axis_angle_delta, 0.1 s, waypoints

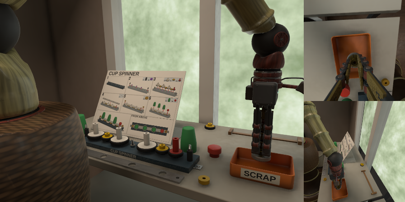R 318 -578 82, 0 1 -100, -97 23 0, 17. Camera -302 -488 338, 92 33 -21, 33 -94 -4

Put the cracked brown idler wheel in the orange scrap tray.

position: 0.1 0.0 0.1; rotation: -0.65 -0.47 0.60 0.7; gripper: 1.1
